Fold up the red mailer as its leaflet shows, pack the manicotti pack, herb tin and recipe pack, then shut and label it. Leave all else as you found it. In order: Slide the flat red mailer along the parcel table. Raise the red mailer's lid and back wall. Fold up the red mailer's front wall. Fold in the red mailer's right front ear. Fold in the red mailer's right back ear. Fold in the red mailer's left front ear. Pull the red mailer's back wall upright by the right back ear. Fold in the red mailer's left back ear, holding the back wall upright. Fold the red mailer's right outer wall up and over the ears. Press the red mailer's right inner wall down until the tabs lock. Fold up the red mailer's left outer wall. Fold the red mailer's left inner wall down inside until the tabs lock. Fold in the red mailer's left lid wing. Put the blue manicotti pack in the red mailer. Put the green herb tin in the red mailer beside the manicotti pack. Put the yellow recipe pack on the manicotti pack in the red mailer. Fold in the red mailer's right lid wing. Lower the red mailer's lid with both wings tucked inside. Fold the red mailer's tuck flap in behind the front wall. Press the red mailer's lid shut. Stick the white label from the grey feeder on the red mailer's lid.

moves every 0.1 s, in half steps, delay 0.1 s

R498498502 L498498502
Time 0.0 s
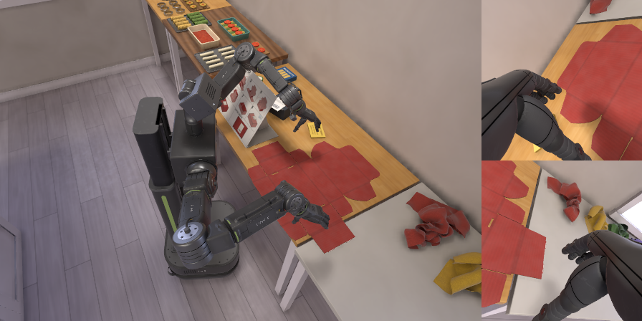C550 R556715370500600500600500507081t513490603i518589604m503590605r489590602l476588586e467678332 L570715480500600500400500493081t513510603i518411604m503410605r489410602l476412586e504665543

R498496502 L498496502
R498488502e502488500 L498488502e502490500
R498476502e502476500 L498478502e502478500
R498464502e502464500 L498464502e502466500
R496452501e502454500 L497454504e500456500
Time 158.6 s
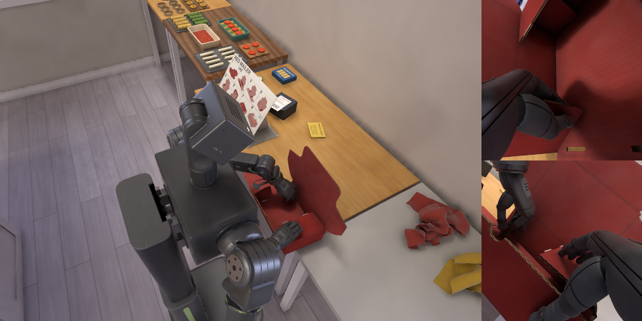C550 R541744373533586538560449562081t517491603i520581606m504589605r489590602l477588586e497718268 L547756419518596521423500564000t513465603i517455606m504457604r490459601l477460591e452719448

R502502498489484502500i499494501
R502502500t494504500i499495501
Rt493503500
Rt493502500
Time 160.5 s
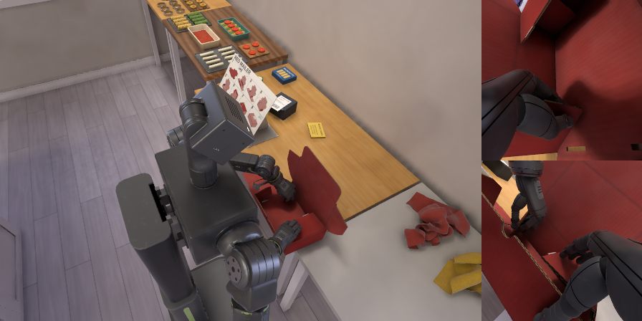C550 R541745373530588537556453568080t510493603i518581606m504589605r489590602l477588586e503718266 L547756419518596521423500564000t513465603i517455606m504457604r490459601l477460591e452719448

Rt499502500
Ri500498500
Rt500502500
Rt501501500
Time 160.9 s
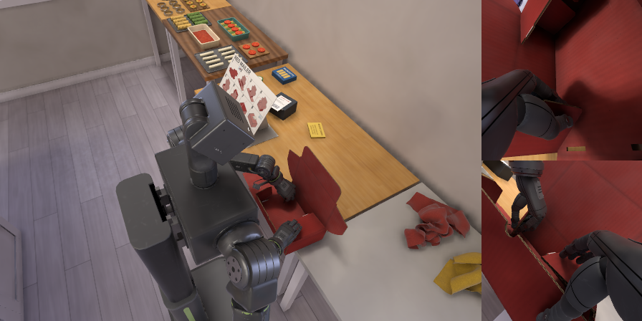C550 R541745373530588537556453568079t510494603i518581606m504589605r489590602l477588586e503718266 L547756419518596521423500564000t513465603i517455606m504457604r490459601l477460591e452719448

Rt501501501i499497501
Rt502501501i499496501
Rt502501501
Ri500498500
hold
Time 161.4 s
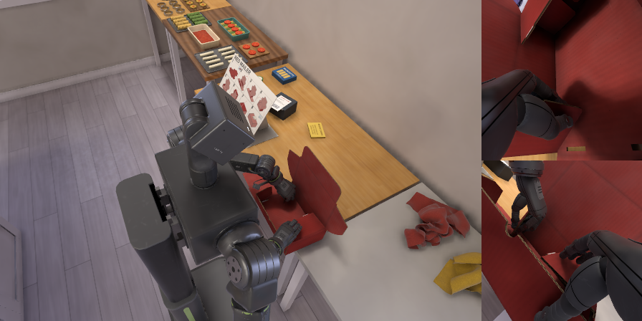C550 R541745373530588537556453568078t512494604i517580606m504589605r489590602l477588586e503718266 L547756419518596521423500564000t513465603i517455606m504457604r490459601l477460591e452719448

Rt501500500
hold
Rt501499500
Rt500496500
Ri500497501
hold
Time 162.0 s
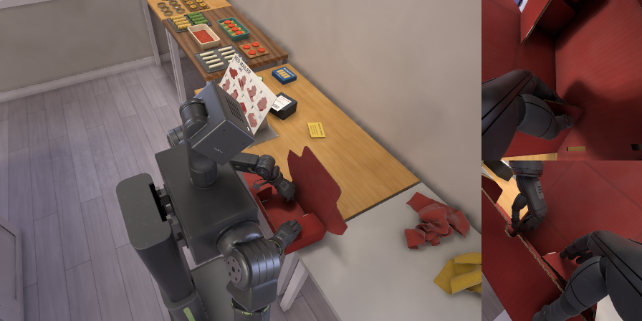C550 R541745373530588537556453568081t513490603i517581606m504589605r489590602l477588586e503718266 L547756419518596521423500564000t513465603i517455606m504457604r490459601l477460591e452719448

Rt500499500
hold
R502502498498498502500
R503502492491488506500
R505502485482478511500i499498500
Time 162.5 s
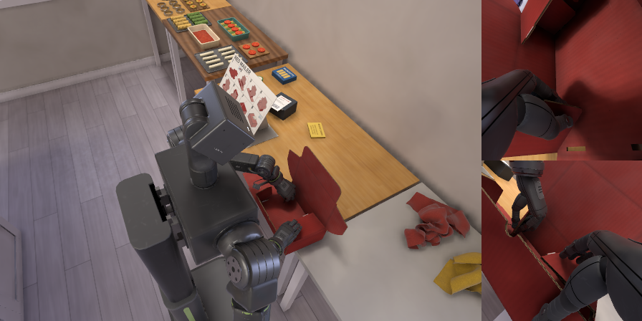C550 R541745372529589536555454570081t513489603i517581606m504589605r489590602l477588586e506717266 L547756419518596521423501564000t513465603i517455606m504457604r490459601l477460591e452719448

R505502481475470516500
R506502479473466517500i499498500
R506500479473464517500
R504500476473462515500
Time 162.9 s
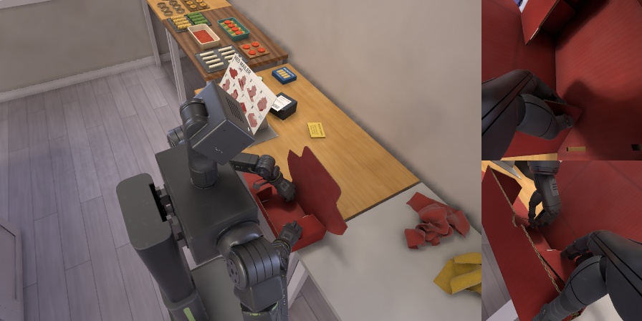C550 R541745369514596526543470585081t513490603i517583606m504590605r489590602l477588586e524711262 L547756419518596521423500564000t513465603i517455606m504457604r490459601l477460591e452719448

R502500476474460512500i500496501
R504500476476460510500i501495501
R509502481479458506500
R515504486483456505500
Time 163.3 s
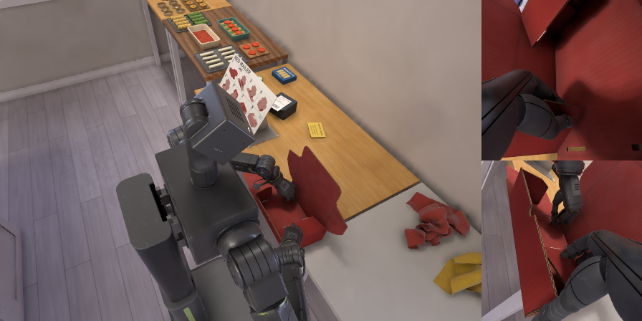C550 R542745365504599514523486596081t513490603i517582606m504590605r489591602l477588586e539703262 L547756419518596521423500564000t513465603i517455606m504457604r490459601l477460591e452719448

R522506492487454504500
R527508495491454503500t500502500i500496501m500497500r500496500l500498501
R534510504496454501500t500504501i500501500m500494500r500494500l500496502
R542514514500454500500t500505501r500494500l500497502
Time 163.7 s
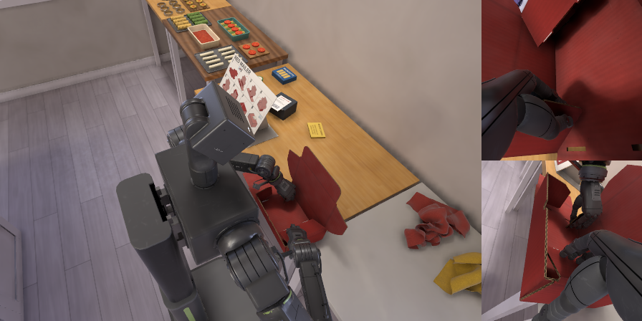C550 R545746364500600508495492600080t513492604i518582606m504587605r489587602l477586587e549696263 L547756419518596521423500564000t513465603i517455606m504457604r490459601l477460591e452719448

R549516523504454501500t500508502i499499500m500499501r500493500l500495503
R552516528506456501500t500505500i499502499m499500500r500499500l500501500
R541514523504468501500t500508500r500501500l500498501
R527514517500480500500t500510500i500501500l500494502
